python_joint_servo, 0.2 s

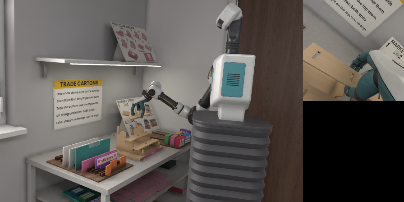R joints 17 22 105 9 -87 23, 505 -372 210, 1 0 -100, 94 -34 1, 41, tips 15 18 124, 24 74 126, 6 74 125, -10 43 56, -22 41 51. Torso joints 451. Base. Camera 140 1367 575, 16 -98 -15, -98 -17 6
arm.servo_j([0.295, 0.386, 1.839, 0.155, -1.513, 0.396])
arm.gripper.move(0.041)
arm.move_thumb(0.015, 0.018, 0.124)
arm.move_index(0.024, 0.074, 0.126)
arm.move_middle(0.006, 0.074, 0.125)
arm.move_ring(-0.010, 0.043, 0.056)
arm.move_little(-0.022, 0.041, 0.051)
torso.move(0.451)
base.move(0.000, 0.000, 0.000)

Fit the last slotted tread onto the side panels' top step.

arm.servo_j([0.330, 0.199, 1.812, -0.014, -1.523, 0.334])
arm.gripper.move(0.026)
arm.move_thumb(0.017, 0.039, 0.119)
arm.move_index(0.023, 0.063, 0.124)
arm.move_middle(0.006, 0.064, 0.122)
arm.move_little(-0.021, 0.041, 0.052)
